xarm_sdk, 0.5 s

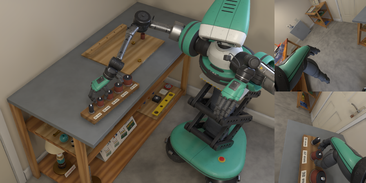R 658 -349 81, 0 -2 -100, 94 -34 0, 39, tips 15 19 125, 23 73 126, 6 73 126, -10 43 57, -22 42 51. L 441 250 308, 0 0 -100, -100 0 0, 96, tips 15 12 123, 21 -106 124, 4 -106 125, -13 -107 122, -28 -104 102. Base. Camera 1440 750 1337, -52 -54 -67, -73 69 1
right.set_servo_cartesian([658.1, -349.0, 81.3, 179.8, 1.2, 69.9])
right.set_gripper_position(349)
right.move_thumb(15.2, 18.8, 124.6)
right.move_index(23.4, 73.1, 125.7)
right.move_middle(6.5, 73.4, 125.5)
right.move_ring(-10.0, 42.7, 56.6)
right.move_little(-21.9, 41.6, 51.2)
left.set_servo_cartesian([441.0, 249.6, 308.2, 179.9, 0.0, -90.0])
left.set_gripper_position(850)
left.move_thumb(15.1, 12.0, 123.1)
left.move_index(21.1, -105.7, 124.2)
left.move_middle(4.0, -106.2, 125.3)
left.move_ring(-12.5, -106.9, 121.5)
left.move_little(-28.1, -104.4, 102.2)
base.move(0.0, 0.0, 0.0)

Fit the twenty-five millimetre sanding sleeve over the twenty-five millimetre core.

right.set_servo_cartesian([591.9, -383.7, 125.6, 180.1, 1.3, 71.4])
right.set_gripper_position(406)
right.move_thumb(15.2, 16.3, 124.6)
right.move_index(23.3, 76.6, 125.7)
right.move_middle(6.5, 77.0, 125.5)
right.move_ring(-9.9, 40.8, 64.5)
right.move_little(-21.5, 39.9, 58.1)
left.set_servo_cartesian([440.7, 249.8, 308.2, 180.0, 0.0, -90.0])
base.move(0.1, 0.0, 0.0)
